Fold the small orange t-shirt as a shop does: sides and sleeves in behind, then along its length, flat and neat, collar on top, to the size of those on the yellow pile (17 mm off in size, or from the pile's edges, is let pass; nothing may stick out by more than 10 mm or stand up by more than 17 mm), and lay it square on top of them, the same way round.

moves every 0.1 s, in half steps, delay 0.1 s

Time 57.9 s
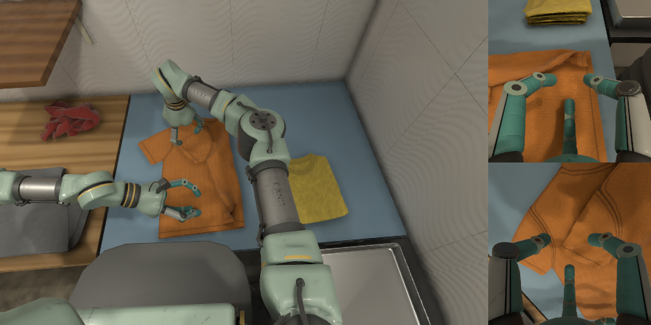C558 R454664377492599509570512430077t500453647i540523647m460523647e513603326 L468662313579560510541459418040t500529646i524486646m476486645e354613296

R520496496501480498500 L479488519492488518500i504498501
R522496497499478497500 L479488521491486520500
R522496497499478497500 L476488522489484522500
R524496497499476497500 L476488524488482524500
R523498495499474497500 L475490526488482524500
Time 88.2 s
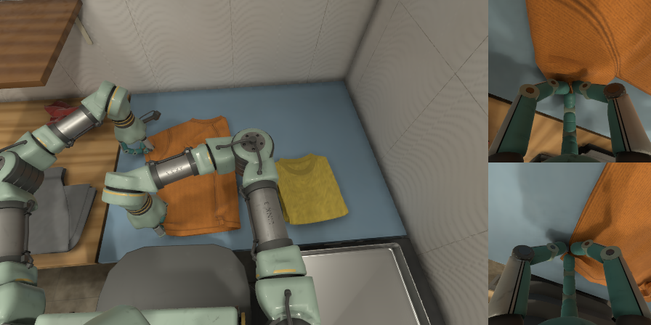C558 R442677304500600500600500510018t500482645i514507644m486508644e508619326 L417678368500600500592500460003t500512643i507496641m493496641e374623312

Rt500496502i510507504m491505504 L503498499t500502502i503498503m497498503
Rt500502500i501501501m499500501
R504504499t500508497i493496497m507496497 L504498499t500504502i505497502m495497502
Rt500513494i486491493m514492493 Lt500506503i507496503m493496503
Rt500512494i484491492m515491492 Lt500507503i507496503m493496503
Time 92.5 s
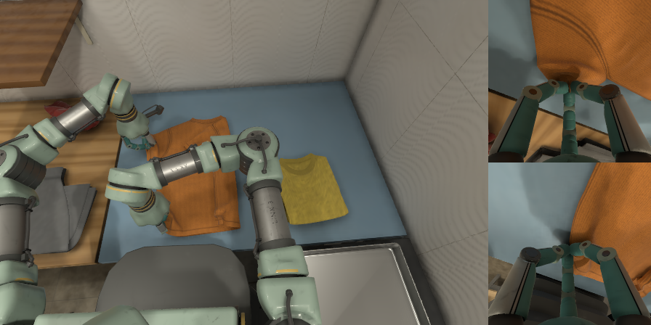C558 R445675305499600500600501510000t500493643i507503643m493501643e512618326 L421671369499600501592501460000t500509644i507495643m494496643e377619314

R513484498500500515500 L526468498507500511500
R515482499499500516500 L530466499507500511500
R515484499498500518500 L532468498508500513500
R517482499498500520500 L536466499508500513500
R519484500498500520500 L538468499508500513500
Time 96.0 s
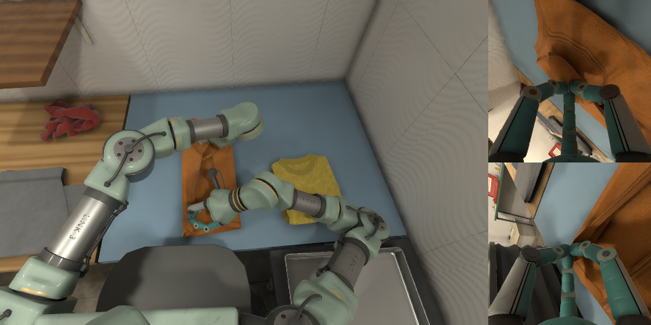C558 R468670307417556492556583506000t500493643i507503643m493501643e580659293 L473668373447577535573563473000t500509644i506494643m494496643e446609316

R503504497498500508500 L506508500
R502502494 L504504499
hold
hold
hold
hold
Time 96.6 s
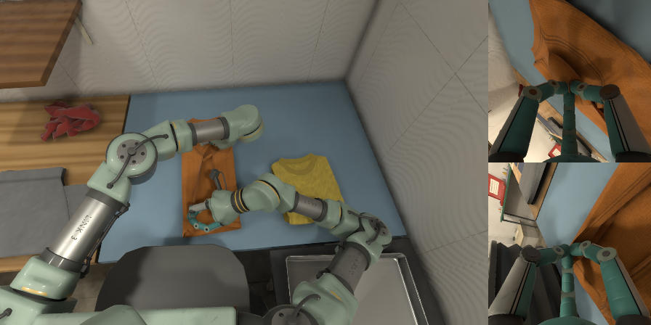C558 R467670307416553492553585505000t500493643i507504643m493501643e581661291 L473669373447577535573563473000t500509644i506494643m494496643e447610315

hold
L505496497
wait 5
Re501494503
Re512470510
Re518448516
Re521432521
Re518426523 L499496497
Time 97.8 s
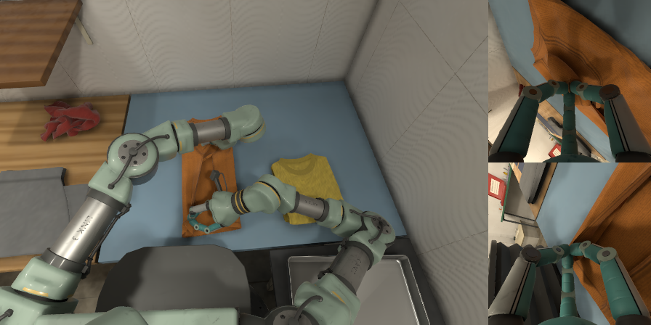C558 R468671306416553492553585505000t500493643i507504643m493501643e584654293 L475669373446577535572563473000t500509644i506494643m494496643e447610315

Re516426522
Re512428521
Re509428519
Re507428519
Re502428520
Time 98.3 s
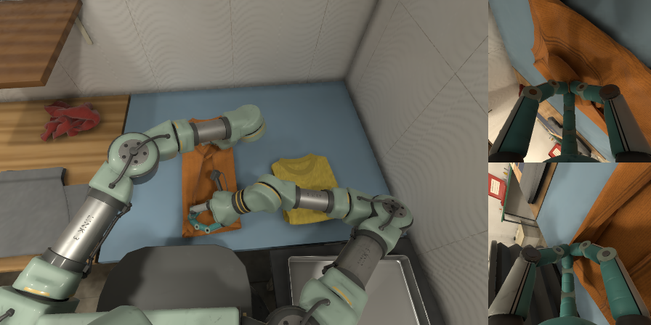C558 R468671306416553492553585505000t500493643i507504643m493501643e586639298 L474669373446577535573563473000t500509644i506494643m494496643e447609315

Re500430519
Re496428520
Re490430520
Re488430519
Re485428520
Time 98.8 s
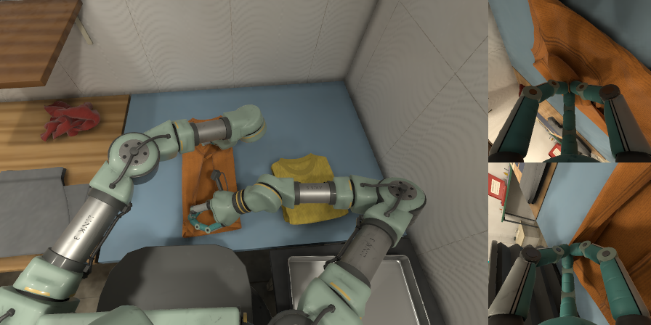C558 R468671306415553492553585505000t500493643i507504643m493501643e585624302 L474669373446577535573563473000t500509644i506494643m494496643e447609315

hold
Re489466509
R497498497
hold
hold
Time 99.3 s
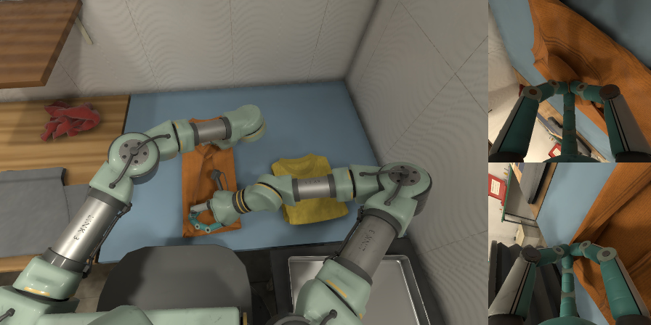C558 R468671307416553492553585505000t500493643i507504643m493501643e584617303 L474669373446577535573563473000t500509644i506494643m494496643e447610315

R497498495501500498500t500521485 L499496497
R499496496t500515489i477488482m523490482 L499494497501502498500t500483489i479514482m521513482
R500494494t500499498i495498496m505501496 Lt500500498i496504496m503502496
R500494494501500498500t500484503i511507503m488510503 L499494497t500515502i514494502m486493503
R500494494t500481504i515510504m484513504 L500494500501500496500t500518503i518491503m482490504
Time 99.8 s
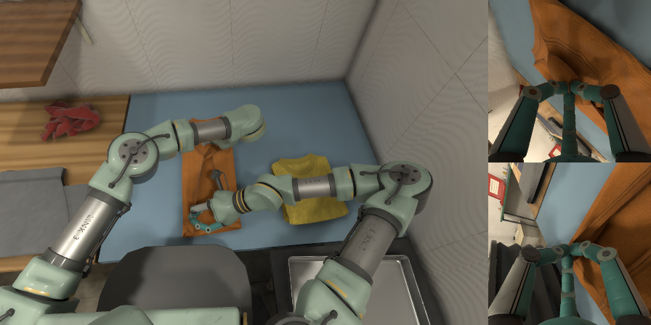C558 R469670306416554492553584505001t500491642i508503643m492500642e584616303 L475669373447577536573563472001t500510643i506495643m494496642e446609316

R499494496501500496500t500483504i518511504m483514505 L500492500t500518503i519490504m481489505
R501494496t500493501i509506502m491507502 L500492500499500496500t500508501i510495502m490494502
Ri503502500m498502500 L501492498t500501501i503499501m497498501
R502496494501500498500m501499500 L501494498499502496500t500499500
Rm501499500 L501494498t500499500m501500500
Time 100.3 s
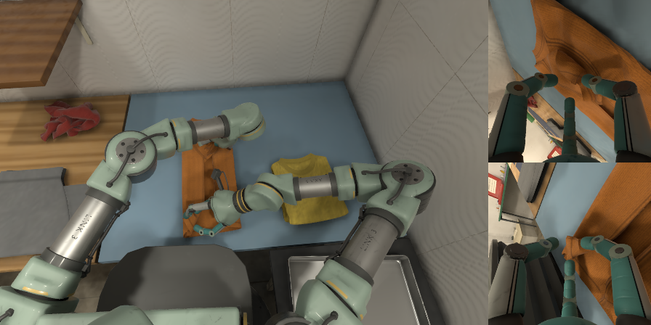C558 R469670306417555492555584505037t500474646i523514647m477514646e584615303 L475668373449578535574561472040t500528647i524486647m476486647e446609316

R502494494501500498500 L501494498i499500500
R501494496501500496500t500495500i504502500m496502500 L501492498501500496500t500504500i503498500m497498500
R505490497502500492500t500493500i506503500m494503500 L504490499502500494500t500511500i509495500m491495500
R509488497502500488500 L507490498501502492500i509495500
R513486498502500482500i503502500 L511488499501502490500
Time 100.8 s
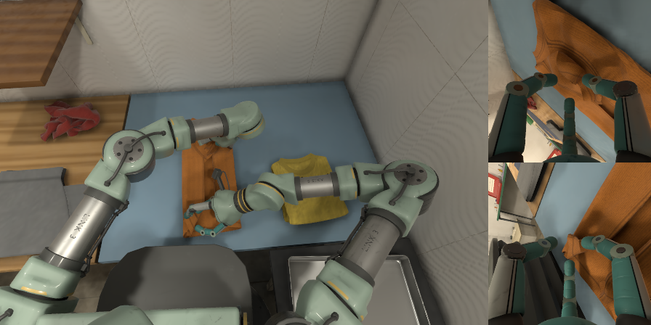C558 R471669306418557492557582506046t500468646i527515646m474515647e585613302 L476667373451580536576559472050t500534647i528484647m472483647e445608316

R518484497501500477500 L513486498500504487500
R521482498502500473500 L517484499500504485500
R526480498503500471500 L519484500501504484500
R528480498503500470500 L521484498501504484500
R530478499503500470500 L521484498502504482500
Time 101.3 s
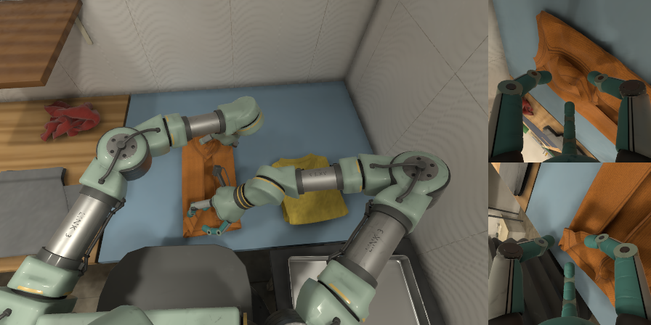C558 R476666306429570493570571507050t500467646i529517646m472516647e583602302 L480665374460584537580552470060t500538647i533481647m468481647e442607317

R529478501504500468500 L521484498502504482500
R529478501504500468500 L521482498502504482500
R527480500504500468500 L521482498502504482500
R527480500503500470500e476442497 L521482498502504482500
R525480500503500471500 L519484500501502484500
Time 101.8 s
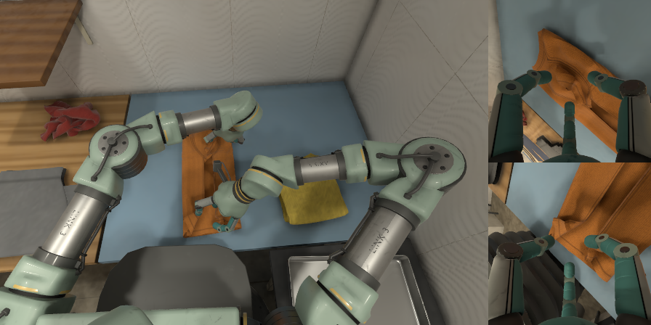C558 R482663307446584495584554509050t500467646i529517646m472516647e580590301 L485662374472588539585542468060t500538647i533481647m468481647e439606318

R525482502502500473500 L517486499500502485500
R521484500502500475500 L515486499502502488500
R517486499502500480500 L511488499502502488500
R511490499 L507492498
R505494497500500494500
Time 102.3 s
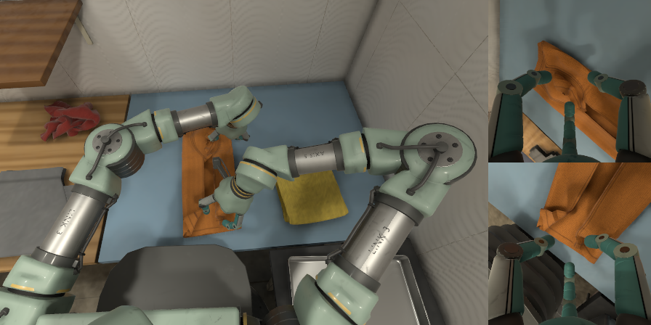C558 R488660308461592497592539509050t500467646i529517646m472516647e576582300 L489660374481590540588533467060t500538647i533481647m468481647e437606318

hold
hold
L499496497
hold
hold
hold
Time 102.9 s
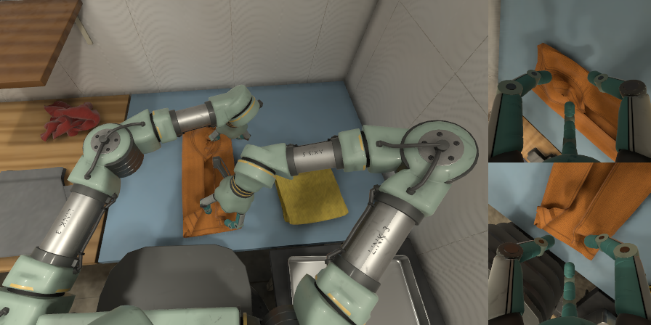C558 R488659307463593496592537509050t500467646i529517646m472516647e576582300 L490659374482590540589532467060t500538647i533481647m468481647e437606318

R494498498 L494498498
R492498498 L492498498
hold
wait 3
L489494501499504497500t500503500i503498500m497498500
L482492503497506495500t500510500i509495500m491495500
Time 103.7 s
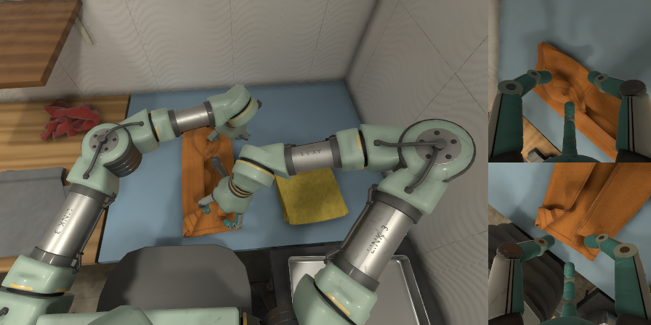C558 R488659307463593496592537509050t500467646i529517646m472516647e575581301 L489659374482590540589532467060t500538647i533481647m468481647e436606318

L473490506496508492500
L470490507497510491500
L468490509495512490500
L468492509495512488500
L468494509493512487500
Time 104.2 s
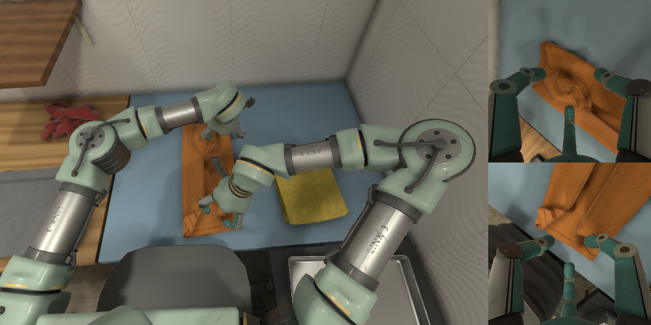C558 R488659307463593496592537509050t500467646i529517646m472516647e575581301 L484658376490592539588527460079t500548647i541476647m459476647e427606320

L466496508493514487500
L468498509492514487500
L468500509492516487500
L470504507492516485500
L470508507492516485500
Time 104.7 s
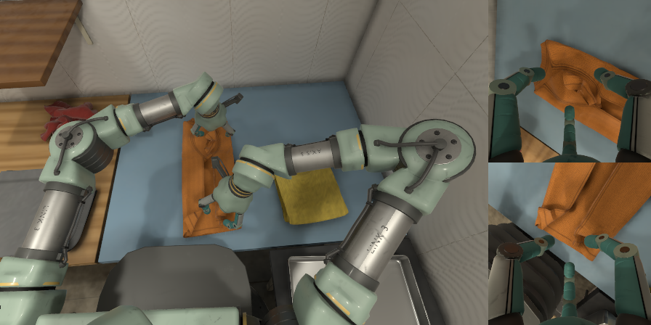C558 R488659307463593496592537509050t500467646i529517646m472516647e575582301 L478658378502594534585516451079t500548647i542476647m459476647e416609321

L475512507492514485500
L477514505492514485500
L480518504493514487500
L484520503493516487500
L487520502493514487500
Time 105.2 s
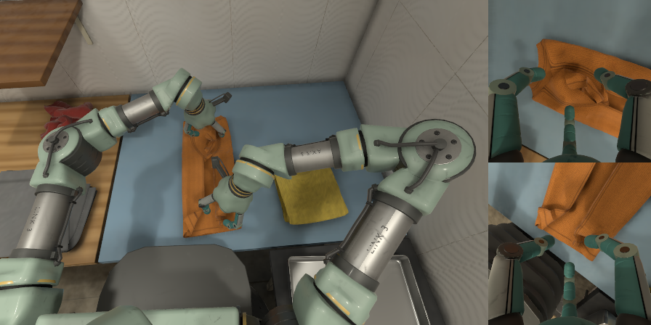C558 R488659307463593496592537509050t500467646i529517646m472516647e575582301 L474661380515595529581505441079t500548647i542476647m459476647e408615321

L489522501493514487500
L489522501493512487500
L492524499495512490500
L494520500495510490500
L496518499496508492500
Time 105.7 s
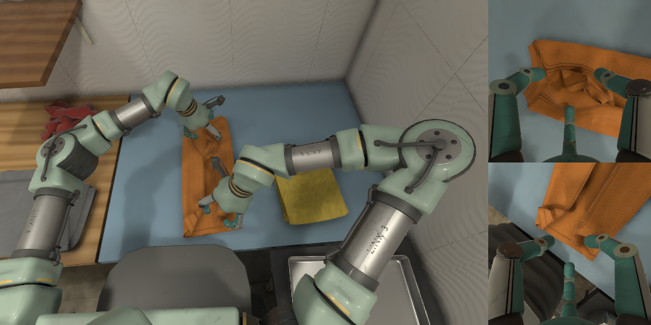C558 R488659307463593496592537509050t500467646i529517646m472516647e575582301 L473667380525594522575496434079t500548647i542476647m459476647e404620321

L503512499
L509506497499502497500
L516502497
L520500496
L523498495
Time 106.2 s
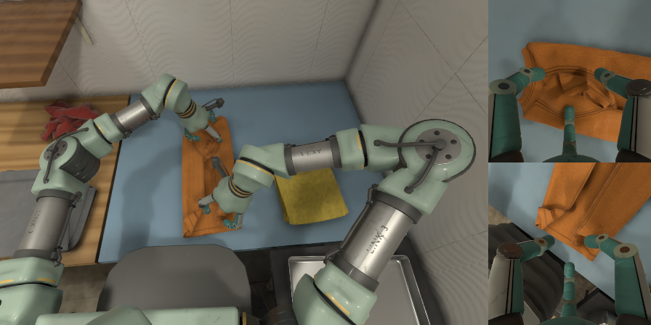C558 R488659307463593496592537509050t500467646i529517646m472516647e575582301 L474669380529594520573492432079t500548647i542476647m459476647e406622321

L525498495
L527496496
L527496496
L529494495
L531492495
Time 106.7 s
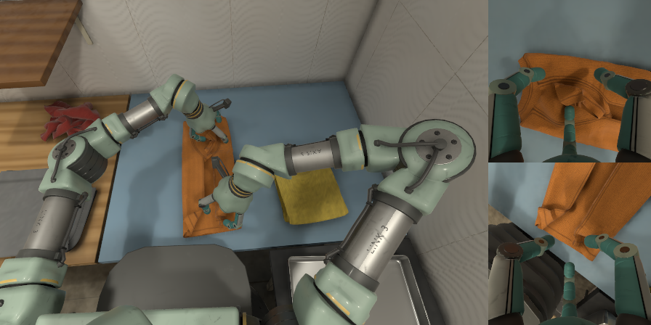C558 R488659307463593496592537509050t500467646i529517646m472516647e575582301 L480669380529594520573492432079t500548647i542476647m459476647e411621322

L531490495
L531490495
L532490493
L532490493
L533488494
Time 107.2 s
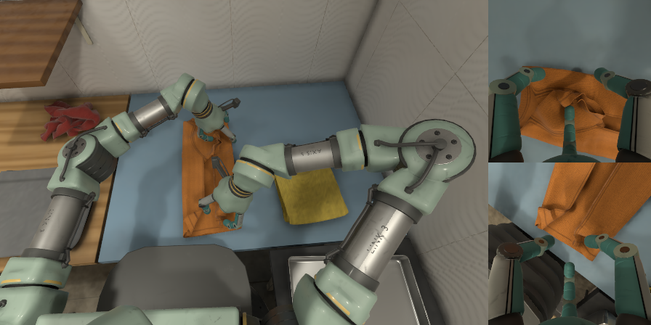C558 R488659307463593496592537509050t500467646i529517646m472516647e575581301 L487668379529594520573492432079t500548647i542476647m459476647e417620322

L533490496
L533490494
L531492495
L525488495
L518486495
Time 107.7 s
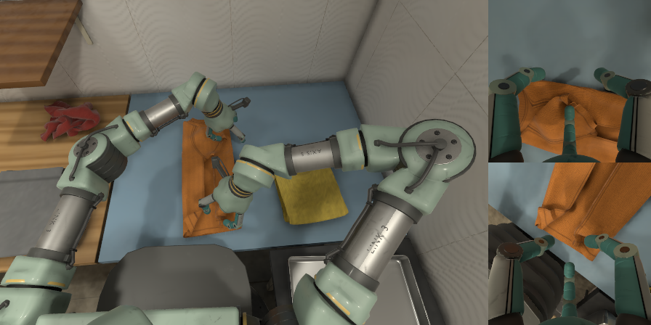C558 R488659307463593496592537509050t500467646i529517646m472516647e575581301 L494666379528594520573492432079t500548647i542476647m459476647e424618321

L512480495
L508476494
L506472495
L506470495
L503472497
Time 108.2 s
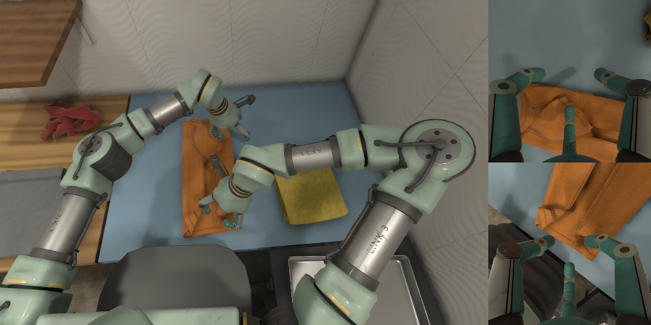C558 R488659307463593496592537509050t500467646i529517646m472516647e575581301 L496663378528594520573492432079t500548647i542476647m459476647e426616321

L501474496
L499480497
hold
hold
hold
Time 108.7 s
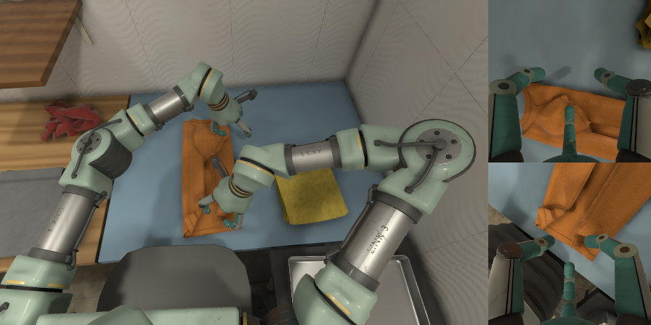C558 R488659307463593496592537509050t500467646i529517646m472516647e575581301 L497659378529594520573492432079t500548647i542476647m459476647e427613321

R510496503500504500500t500495500i504502500m496503500 L479494481500504500500
R520494509501508498500t500487500i511506500m488507500 L462488463500508500500
R531492516501514498500t500487500i512507500m488507500 L440484445498510499500e410510507
R534492519501514498500 L433482435497514501500
R537492522500516500500 L426482428496514501500
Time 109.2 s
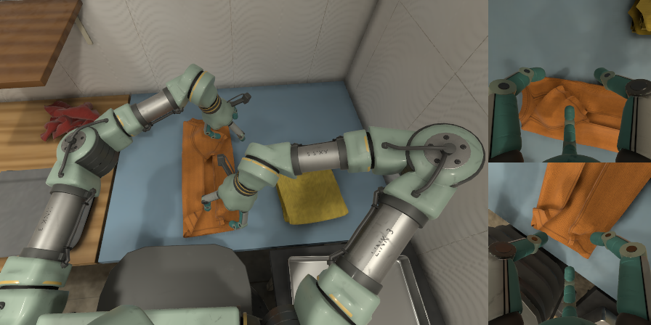C558 R492659310463593499593537504075t500454646i539523647m461523647e579582298 L490657371529594518569492428079t500548647i542476647m459476647e415614322

R541494523498516499500 L426484424495516503500
R540492525498518499500 L425484419495518503500
R540492527499520497500 L426486416497518503500
R539492529501520498500 L429488414497520503500
R538492531501522498500e517500478 L431492413495520503500
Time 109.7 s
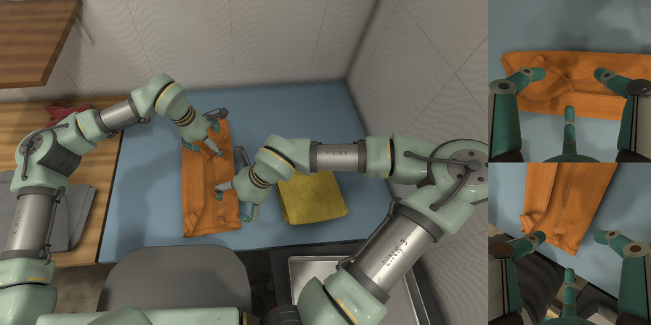C558 R500658316464593502593536492078t500453646i541524646m459523647e586584292 L475654355530595513560492421079t500548647i542476647m459476647e394613319

R538492533499522497500 L437496413495522503500
R537492535499524497500 L444500413495522503500
R534492538499524497500 L451506415495522503500e443518482
R533494540499524497500 L457510417495522503500
R529494541499524497500 L465514420495522503500
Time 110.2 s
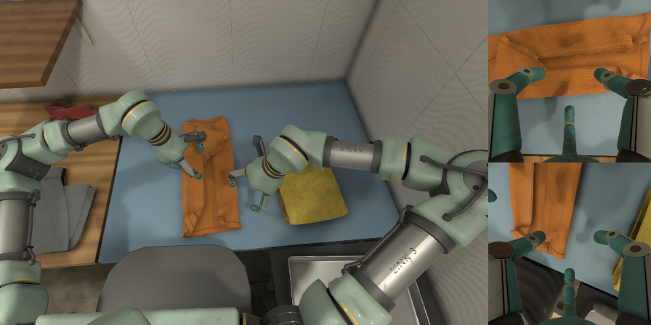C558 R508656324465594507590535476078t500453646i541524646m459523647e589584288 L464655338530595506547490412079t500548647i542476647m459476647e381615315

R527496542499526497500 L472516422495522503500
R522496543501526498500 L482520425495522503500
R519496546501528498500 L489522429495522503500
R516496547499528497500 L495526436495520503500
R512496548499528497500 L502530440495520503500
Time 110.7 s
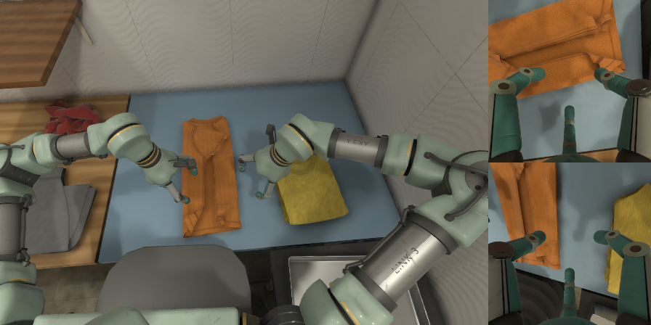C558 R513656333468594513585534459078t500453646i541524646m459523647e589584289 L460660323528596498534489406079t500548647i542476647m459476647e376618313

R508498549499528497500 L509530444496520501500
R503498549499528497500 L514532448497518501500
R499500550499528497500 L517530453497516501500
R494500553501528498500 L520530458497514501500
R487500553501528498500 L520528462497514501500
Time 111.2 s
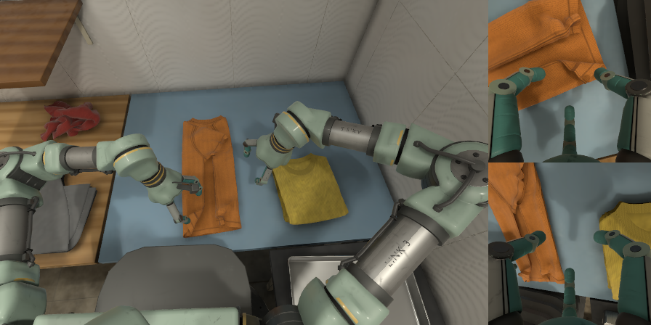C558 R514657344473595517575532442078t500453646i541524646m459523647e585583293 L463666312526596493522487403079t500548647i542476647m459476647e379622314

R482500555501528498500 L520526469497512501500
R479500554499528497500 L518518476
R474504555499528497500 L517508485
R470504555499528497500e441494542 L518502489
R465504556501528498500 L520500490
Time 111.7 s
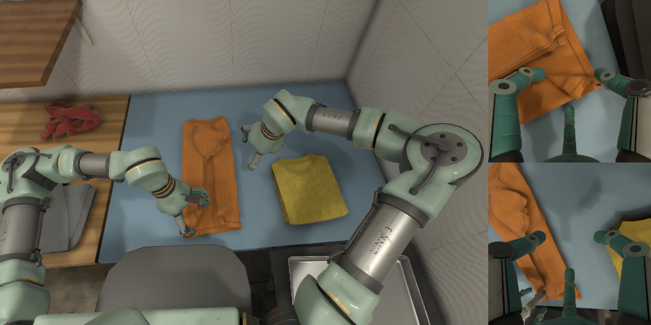C558 R510658356478595521563530428078t500453646i541524646m459523647e576582301 L467670308525596490517486402079t500548647i542476647m459476647e383625316

R463506556501528498500 L525500489
R459504556501528498500 L525498487
R455506555499526497500 L527496488
R451506556499526497500 L530496486
R447508555499526497500 L531496487
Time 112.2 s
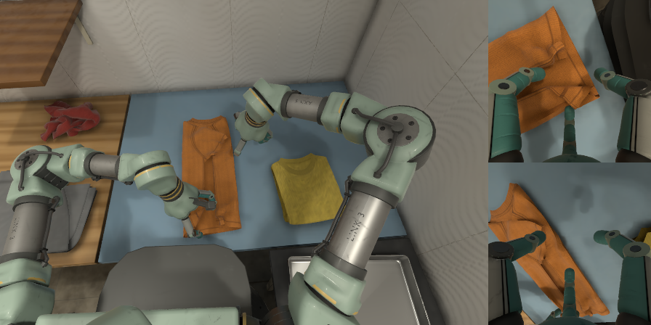C558 R502660368484596524548528417078t500453646i541524646m459523647e562582309 L472670306525596490517486402080t500548647i542476647m459476647e389625318

R445508554501526498500 L532496485
R445508554501524498500 L532494485
R443508553500524500500 L533494483
R442510551500524500500 L535492484
R441510548500522500500 L535492484
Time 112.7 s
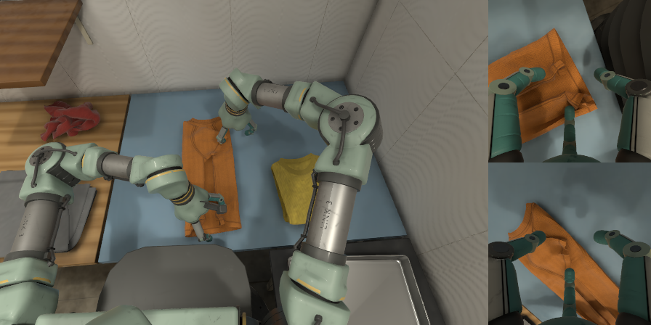C558 R491662380489596525533527410078t500453646i541524646m459523647e546585317 L479670303525596490517486402080t500548647i542476647m459476647e397625320

R439510548501520498500 L532490485
R439508546501520498500 L525488487
R440508544501520498500 L520484490
R442508543501520498500 L516478490e516496503
R444508539501518498500 L513474492e514492502
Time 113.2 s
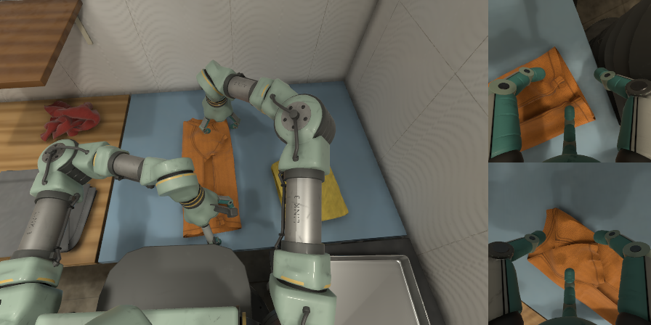C558 R479664390494596526520527406078t500453646i541524646m459523647e528591322 L485668301525596490517486403080t500548647i542476647m459476647e403623321

R446506537500516500500 L511472493e512490502
R449506534500514500500 L506472495e506488502
R455506530500512500500 L503474497
R469504518 L501480498
R483500507 L501486498
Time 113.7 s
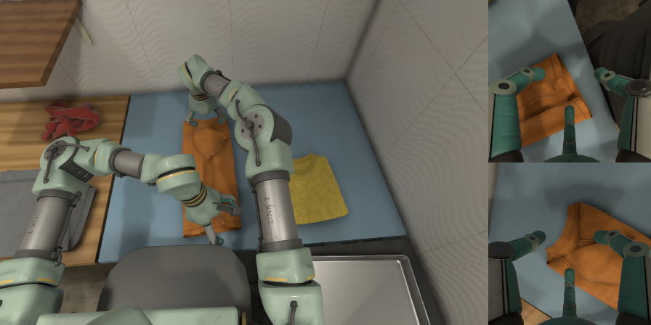C558 R469667397497597525510526404078t500453646i541524646m459523647e510599324 L486663300525596490517486402080t500548647i542476647m459476647e405621321

hold
hold
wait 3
L501498498
R504496495 L503500499
R506496494
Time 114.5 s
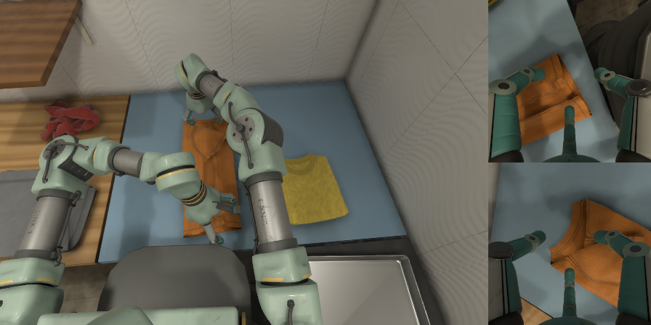C558 R468666397497597526510526404078t500453646i541524646m459523647e509600324 L486662300525596490517486402080t500548647i542476647m459476647e405621321

hold
hold
hold
R501500498 L494496498500498500500t500503500i503498500m497498500
R501504496 L490494499499494502500t500510500i509495500m491495500
